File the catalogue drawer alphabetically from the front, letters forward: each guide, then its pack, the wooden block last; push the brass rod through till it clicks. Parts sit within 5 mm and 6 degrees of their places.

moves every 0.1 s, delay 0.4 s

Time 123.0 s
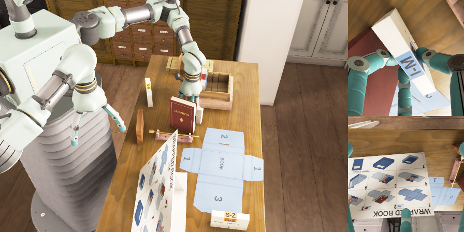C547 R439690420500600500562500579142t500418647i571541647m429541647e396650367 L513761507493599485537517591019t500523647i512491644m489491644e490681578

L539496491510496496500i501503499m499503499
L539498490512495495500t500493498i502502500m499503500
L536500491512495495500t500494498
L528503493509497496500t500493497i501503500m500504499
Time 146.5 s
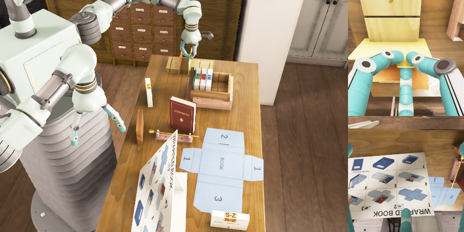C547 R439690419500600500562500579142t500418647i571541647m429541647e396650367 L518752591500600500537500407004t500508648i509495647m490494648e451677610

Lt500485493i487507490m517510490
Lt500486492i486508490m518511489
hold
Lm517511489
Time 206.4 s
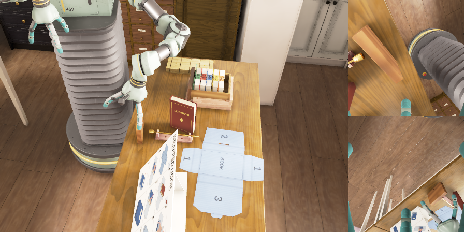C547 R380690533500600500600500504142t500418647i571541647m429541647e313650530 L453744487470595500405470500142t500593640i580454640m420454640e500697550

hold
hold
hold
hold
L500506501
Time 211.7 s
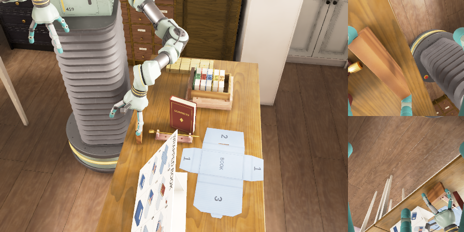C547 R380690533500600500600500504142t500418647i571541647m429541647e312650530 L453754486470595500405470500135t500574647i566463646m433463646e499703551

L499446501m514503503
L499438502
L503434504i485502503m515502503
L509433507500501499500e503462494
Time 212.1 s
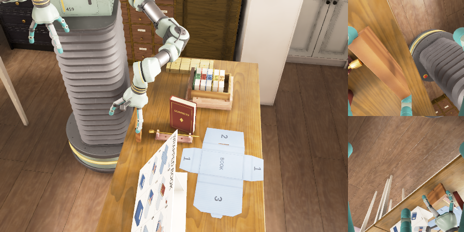C547 R380690532500600500600500504142t500418647i571541647m429541647e313650530 L453747486470595500405470500135t500574647i566463646m434463646e500699550

L518438512i484502503
L529447519500502499500m516502503
L541459525500502500500
L549472530501502500500i483502503
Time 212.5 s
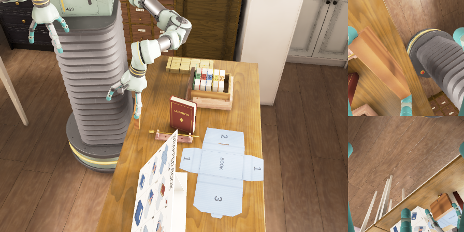C547 R380690533500600500600500504142t500418647i571541647m429541647e313650530 L454725487470596500404470500135t500574647i566463646m434463646e502686549

L554484533501502500500m517503502
L556492534500502500500
L556496534500503499500i482502503
L556498534500503499500m518503503
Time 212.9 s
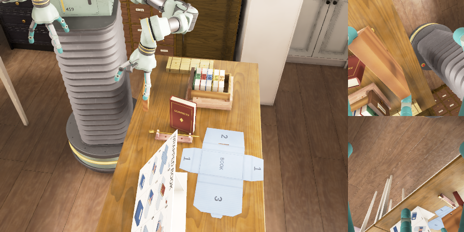C547 R380690533500600500600500504142t500418647i571541647m429541647e312650530 L467709495471596500404471502135t500574647i566463646m434463646e511676556

L555498534
L556498534500502500500i481502503
L556498534500503499500m519503504
L556498534
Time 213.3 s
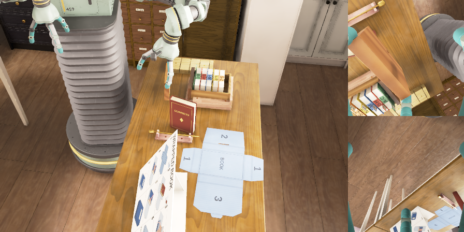C547 R380690533500600500600500504142t500418647i571541647m429541647e312650530 L488707506471596501404471505135t500574647i566462646m434463646e523673570

L556498534501503499500i481503503m520503504
L556498534
L556498534500502499500i480503504m521503504
L556499534500502499500
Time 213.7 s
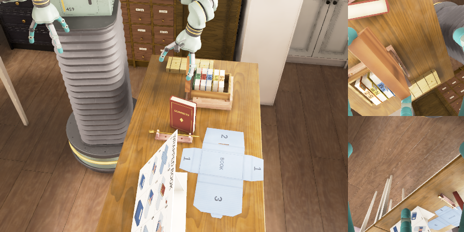C547 R380690533500600500600500504142t500418647i571541647m429541647e312650530 L509707518471596502405471508135t500574647i566462646m434463646e530671585

L555503533500503499500i480504504m522503504
L554511532i479504503
L548521529500502499500
L539533524500502499500i478505503m522503503
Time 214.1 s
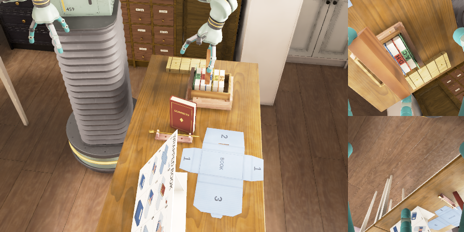C547 R380690533500600500600500504142t500418647i571541647m429541647e312650530 L530707530471596503405471511135t500574647i566462646m434463646e534669596

L527538518
L515536510m523504503
L506526505i478504503
L500513502m524504503
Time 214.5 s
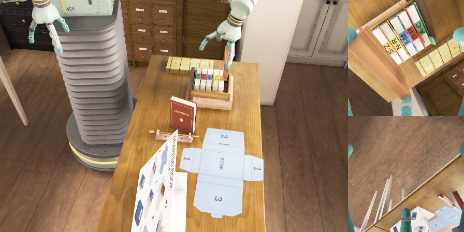C547 R380690533500600500600500504142t500418647i571541647m429541647e312650531 L548715540472596504405471513135t500574647i566462646m434462646e535670602

Li477504503
hold
hold
Li476505503m524504503
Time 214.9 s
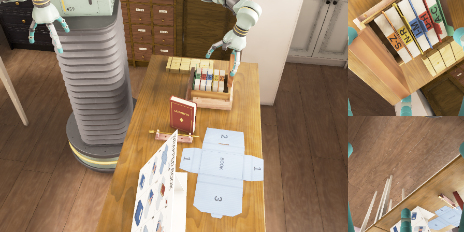C547 R380690533500600500600500504142t500418647i571541647m429541647e312650531 L552726543472596505405471514135t500574647i566463646m434463646e536673603

L498499501
L495501501m525504502
L492504502500501499500i475504502
L490506502
L490507502499501498500m526504503
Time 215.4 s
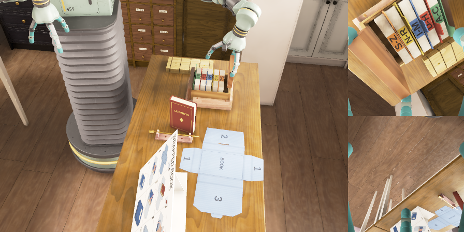C547 R380690533500600500600500504142t500418647i571541647m429541647e312650531 L552726543472596504405472514134t500574647i566463646m434463646e536673603

L492508501i474504503
L495510501
L497511501
L499513501i473504503m527504503
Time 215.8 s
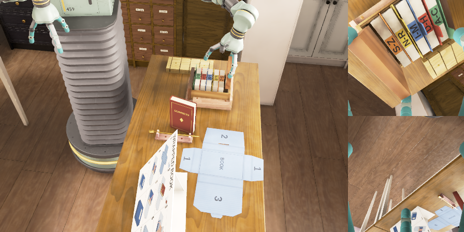C547 R380690533500600500600500504142t500418647i571541647m429541647e312650531 L549729543473596505405473515134t500574647i566463646m434463646e536674605

L499515501
L499518501
L499519502
L499519502i472504503m528504503
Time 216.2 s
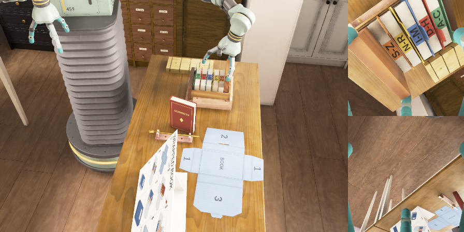C547 R380690533500600500600500504142t500418647i571541647m429541647e312650531 L548733543474596504405473515134t500574647i566463646m434463646e536675606

L499515501i472504504
L498511501i471504504
hold
Lm529504504
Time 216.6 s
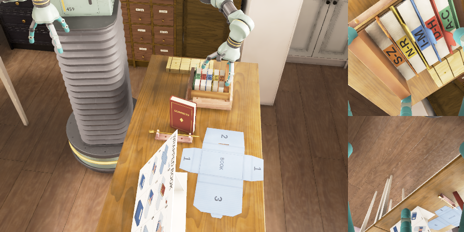C547 R380690533500600500600500504142t500418647i571541647m429541647e312650531 L548741543474596504405473515134t500574647i566463646m434463646e536676606

hold
Li470504503
hold
Lt500507500i476501506m524501506
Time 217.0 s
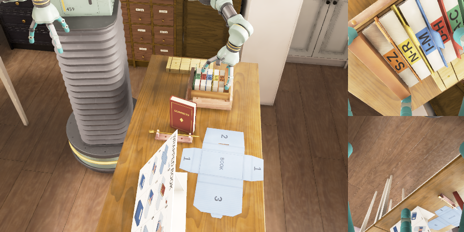C547 R380690533500600500600500504142t500418647i571541647m429541647e312650531 L548744543474596504405474515134t500574647i566463646m434463646e536677606

Lt500511498i481497506m518497506
L499499501i483497505m517496505
Li484497504m516497504
Li486499503m515498503
Li487499503m514499503
Li488500503m512500503
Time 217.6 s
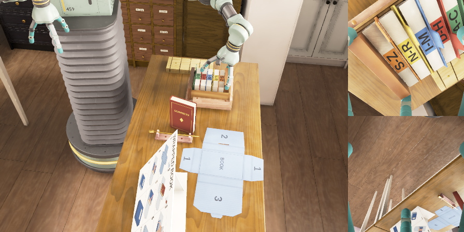C547 R380690533500600500600500504142t500418647i571541647m429541647e312650531 L548744543474597504405474515142t500583646i566460648m433460648e536677606

Li490500503m511500503
Li491500502m510500502
Li492500502m508500502
Li494500501m507500501
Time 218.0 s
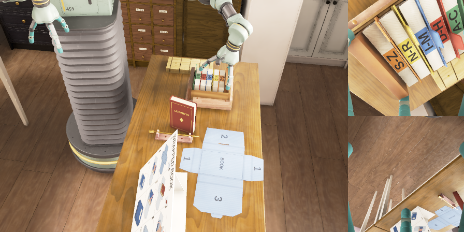C547 R380690533500600500600500504142t500418647i571541647m429541647e312650530 L548744543475597504405474515142t500586645i567457648m432457647e536677606

Li495500501m506500501
Li496500501m504500501
Li497500501m503500501
Li498501500m502500500
Li499501500m501501500
Li500501500m500501500
Li501501500m498501500
Li502500500m498500500
Li503500499m497500499
Li503500499m496500499
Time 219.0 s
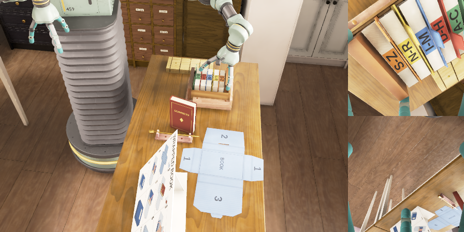C547 R380690533500600500600500504142t500418647i571541647m429541647e312650530 L548744543474597504405474515142t500586645i569457646m432457646e536677606

Li503500499
hold
hold
hold
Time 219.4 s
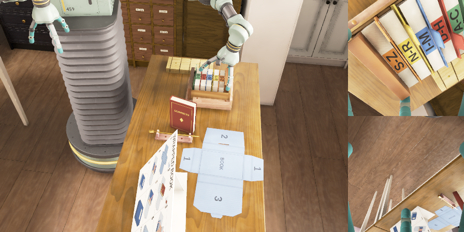C547 R380690533500600500600500504142t500418647i571541647m429541647e312650531 L548744543474596504405474515142t500586645i571458646m429458646e536677606

hold
hold
hold
L499489501
